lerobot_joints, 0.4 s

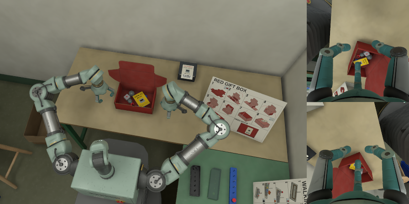R joints 114 47 -90 112 -114 123 82, 437 -228 954, 5 -1 -100, -53 85 -4, 40, tips 0 -28 147, 24 14 147, -25 14 147. L joints 111 36 -88 104 -116 123 76, 469 164 954, 5 1 -100, 65 75 4, 65, tips 0 47 146, 25 -15 146, -40 -23 146. Torso joints 198. Base. Camera -173 -234 2163, 47 8 -88, 16 -99 0
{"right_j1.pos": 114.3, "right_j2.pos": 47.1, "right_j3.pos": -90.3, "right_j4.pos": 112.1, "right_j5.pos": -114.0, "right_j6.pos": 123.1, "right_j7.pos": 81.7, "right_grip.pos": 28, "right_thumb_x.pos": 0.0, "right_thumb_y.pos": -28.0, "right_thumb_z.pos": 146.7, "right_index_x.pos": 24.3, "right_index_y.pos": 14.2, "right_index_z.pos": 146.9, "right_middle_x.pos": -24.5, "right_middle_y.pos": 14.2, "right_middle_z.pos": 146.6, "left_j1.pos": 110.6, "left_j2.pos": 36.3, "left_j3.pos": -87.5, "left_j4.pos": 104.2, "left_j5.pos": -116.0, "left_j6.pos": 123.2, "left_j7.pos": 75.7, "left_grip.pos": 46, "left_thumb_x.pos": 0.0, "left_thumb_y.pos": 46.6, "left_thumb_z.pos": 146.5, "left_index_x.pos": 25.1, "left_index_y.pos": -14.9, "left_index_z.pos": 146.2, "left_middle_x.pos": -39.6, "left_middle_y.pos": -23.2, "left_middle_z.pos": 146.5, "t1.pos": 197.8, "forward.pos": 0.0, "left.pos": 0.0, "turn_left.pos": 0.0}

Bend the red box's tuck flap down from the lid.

{"right_j1.pos": 118.4, "right_j2.pos": 44.3, "right_j3.pos": -91.4, "right_j4.pos": 110.3, "right_j5.pos": -118.4, "right_j6.pos": 112.7, "right_j7.pos": 53.3, "right_grip.pos": 28, "right_thumb_x.pos": 0.0, "right_thumb_y.pos": -28.1, "right_thumb_z.pos": 147.1, "right_index_x.pos": 24.2, "right_index_y.pos": 14.3, "right_index_z.pos": 146.9, "right_middle_x.pos": -24.5, "right_middle_y.pos": 14.1, "right_middle_z.pos": 146.7, "left_j1.pos": 115.1, "left_j2.pos": 37.3, "left_j3.pos": -88.6, "left_j4.pos": 104.2, "left_j5.pos": -119.2, "left_j6.pos": 112.1, "left_j7.pos": 47.8, "left_grip.pos": 29, "left_thumb_x.pos": 0.0, "left_thumb_y.pos": 28.0, "left_thumb_z.pos": 146.5, "left_index_x.pos": 23.9, "left_index_y.pos": -14.5, "left_index_z.pos": 146.2, "left_middle_x.pos": -24.3, "left_middle_y.pos": -14.0, "left_middle_z.pos": 146.5, "t1.pos": 197.9, "forward.pos": -0.1, "left.pos": 0.0, "turn_left.pos": 0.0}
